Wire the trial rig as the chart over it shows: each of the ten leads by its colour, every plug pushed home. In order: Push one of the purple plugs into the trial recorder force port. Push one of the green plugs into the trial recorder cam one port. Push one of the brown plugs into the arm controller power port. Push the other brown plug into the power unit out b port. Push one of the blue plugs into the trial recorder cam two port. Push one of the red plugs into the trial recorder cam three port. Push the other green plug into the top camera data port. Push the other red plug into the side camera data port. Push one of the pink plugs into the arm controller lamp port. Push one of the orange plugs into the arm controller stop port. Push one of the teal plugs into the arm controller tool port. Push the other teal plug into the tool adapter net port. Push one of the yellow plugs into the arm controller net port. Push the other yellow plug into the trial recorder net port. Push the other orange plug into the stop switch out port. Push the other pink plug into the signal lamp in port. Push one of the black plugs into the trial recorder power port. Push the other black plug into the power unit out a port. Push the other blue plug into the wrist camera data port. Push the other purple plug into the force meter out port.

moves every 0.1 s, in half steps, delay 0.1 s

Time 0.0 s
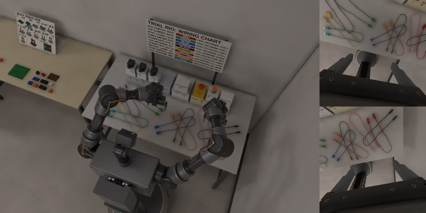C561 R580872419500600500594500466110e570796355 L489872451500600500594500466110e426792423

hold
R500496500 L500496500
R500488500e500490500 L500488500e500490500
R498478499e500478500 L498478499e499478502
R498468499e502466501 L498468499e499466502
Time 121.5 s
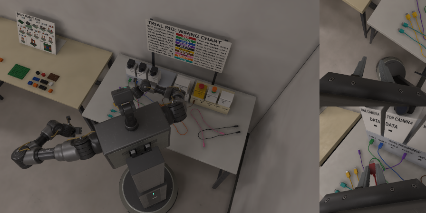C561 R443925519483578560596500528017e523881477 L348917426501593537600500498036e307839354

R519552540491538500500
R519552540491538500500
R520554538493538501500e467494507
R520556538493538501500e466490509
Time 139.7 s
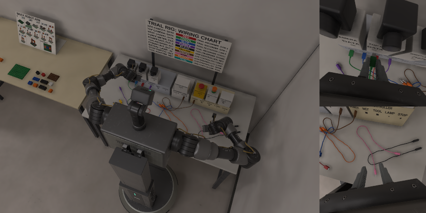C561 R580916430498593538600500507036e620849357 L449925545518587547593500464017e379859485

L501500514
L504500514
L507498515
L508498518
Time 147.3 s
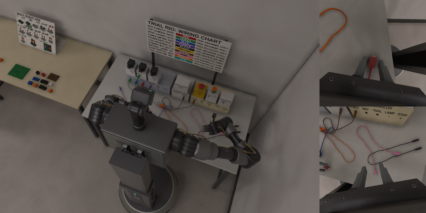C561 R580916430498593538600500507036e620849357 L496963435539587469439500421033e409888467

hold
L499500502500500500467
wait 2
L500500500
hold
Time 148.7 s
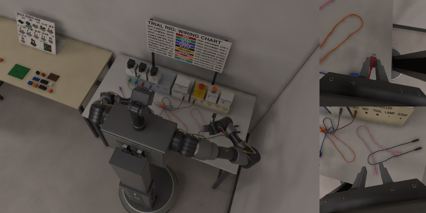C561 R580916430498593538600500507036e620849357 L492945445546587480459500409017e399881474

L474404568500460500500
L472406572500460500500
L469406574500462500500
L461420579500462500500
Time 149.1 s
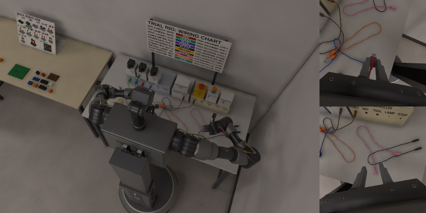C561 R580916430498593538600500507036e620849357 L487925459550587494487500401017e393869483

L451438590499460502500
L442462594497460501500
L435484594500460500500
L431498597501460498500
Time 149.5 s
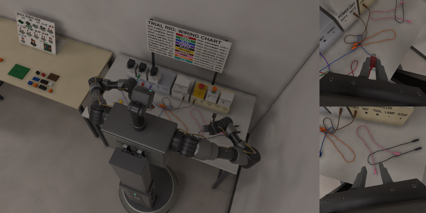C561 R580916430498593538600500507036e620849357 L478914475549587505511500401017e385860486

L432506595500460500500
L433512593500460500500
L435514590502462501500
L431516592502460501500e453484481
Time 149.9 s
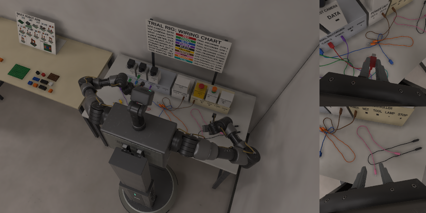C561 R580916430498593538600500507036e620849357 L464915495546587519539499408017e371856483

L431516592500460500500e460482485
L429518593500460500500
L432518591501460498500
L434518592503460499500
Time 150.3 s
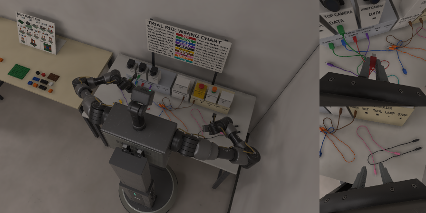C561 R580916430498593538600500507036e620849357 L450918514539587531563499422017e363853480

L439516592502460501500
L443516592502460501500
L452514588500460500500
L466514579500464500500
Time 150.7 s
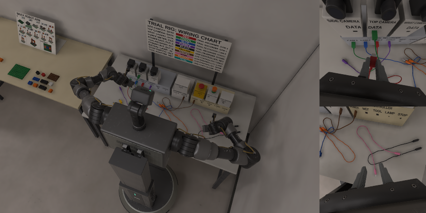C561 R580916430498593538600500507036e620849357 L438922533529587541582500443017e361853479

L482512570500470500500
L495510554502478501500
L506504540
L509500525
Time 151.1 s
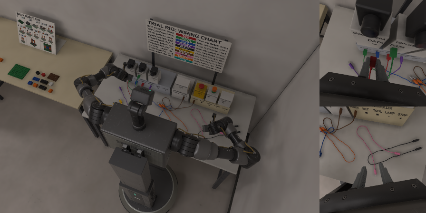C561 R580916430498593538600500507036e620849357 L433925548519587546593499462017e367855481

L508498511
hold
L501500498
hold
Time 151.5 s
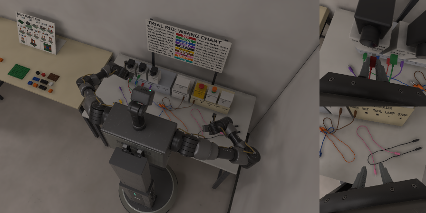C561 R580916430498593538600500507036e620849357 L434925551519586547593500463017e370855483

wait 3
L501500507
L502500513e510492510
L503500515
L504498514
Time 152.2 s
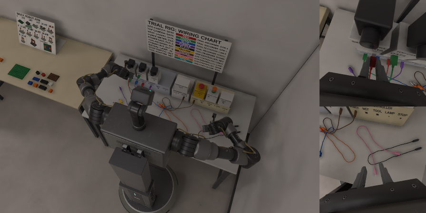C561 R580916430498593538600500507036e620849357 L434925552519586547593500463017e371855484

L506500515
L507500517
L507498520
L510498524
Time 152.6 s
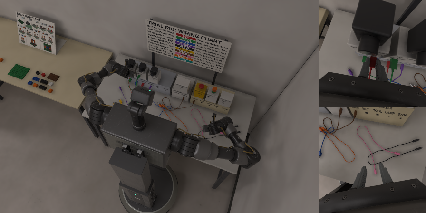C561 R580916430498593538600500507036e620849357 L435925555518587546593500463017e373854485

hold
L507500517
L506500515
hold
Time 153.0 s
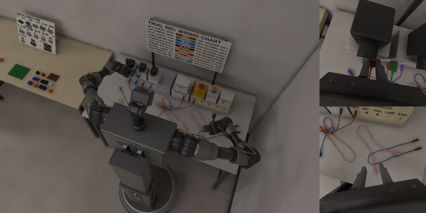C561 R580916430498593538600500507036e620849357 L435925556518587545593500463017e375854486

R503502504
R503502504
L504500509
L502500501
L500500496
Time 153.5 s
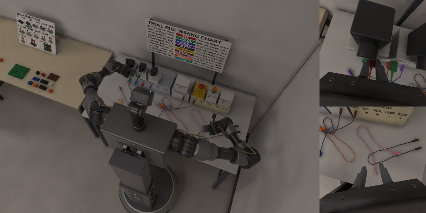C561 R580916430498593538600500507036e620849357 L435925556518587546593500463017e374854486

L500498496
R500500500 L498498495
hold
hold
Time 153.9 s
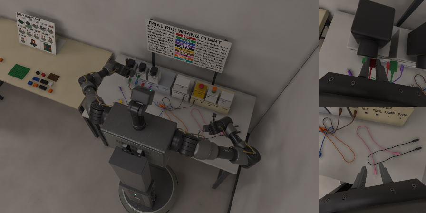C561 R580916431498593538600500507036e620849357 L435925556518586547593500463017e373854485

L500498496497500501515
R498498499 L500498496497500501513
hold
hold
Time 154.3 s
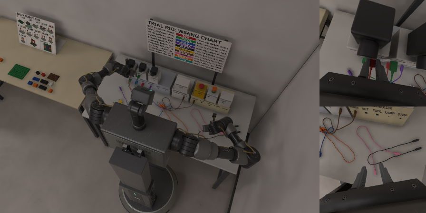C561 R580916431498593538600500507036e620849357 L435925556518587546593500464017e374854485

L497500496
L495500484
R500500500 L493498467500502500500
R501500498 L500496445500508500500
